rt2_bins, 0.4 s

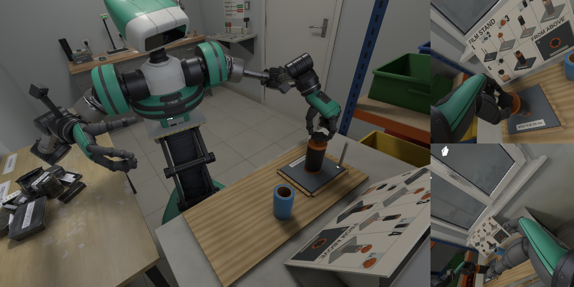R 469 -148 344, 17 98 -12, 95 -19 -24, 96, tips 15 -12 123, 21 106 124, 4 106 125, -13 107 122, -28 104 102. L 510 383 179, -1 0 -100, -93 -36 1, 20, tips 15 -23 124, 15 -73 125, 6 -43 67, -10 -40 59, -21 -40 54. Camera 909 -77 591, -77 22 -60, 36 92 -13

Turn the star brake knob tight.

0 128 128 128 128 128 128 0 128 128 128 128 128 128 128 128 128 128 128 128 128 128 128 128 128 127 128 128 116 241 128 128 128 128 128 128 128 127 125 127 127 126 128 126 125
